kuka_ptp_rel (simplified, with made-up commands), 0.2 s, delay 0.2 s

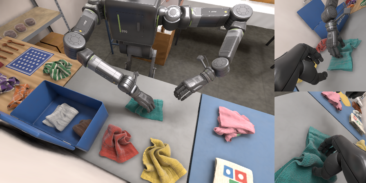R joints 91 -1 -114 79 99 -29 -10, 415 180 800, 0 0 -100, 8 100 0, 49, tips 15 14 124, 21 78 125, 5 78 125, -12 76 122, -28 78 109. L joints 63 101 -77 116 149 -35 -76, 370 350 933, 23 -30 -93, -57 73 -38, 30, tips 15 -24 125, 21 -69 125, 4 -69 125, -13 -70 122, -28 -71 110. Torso joints 262. Base. Camera 778 224 1514, -53 -14 -84, -25 97 0

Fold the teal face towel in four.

R: PTP_REL {A1 -1.25, A2 0.09, A3 1.74, A4 -0.44, A5 -1.76, A6 -1.48, A7 0.25}
R: GRIP(70.6)
R: SET_thumb({thumb_x 0.4, thumb_y -3.4, thumb_z -0.1})
R: SET_index({index_x -0.1, index_y 3.7, index_z -0.1})
R: SET_middle({middle_x 0.0, middle_y 3.8, middle_z -0.5})
R: SET_ring({ring_x 0.0, ring_y 2.6, ring_z 0.0})
R: SET_little({little_x 0.9, little_y 2.9, little_z 0.0})
L: PTP_REL {A1 0.02, A2 0.04, A3 0.04, A4 0.03, A5 -0.01, A6 -0.03, A7 0.05}
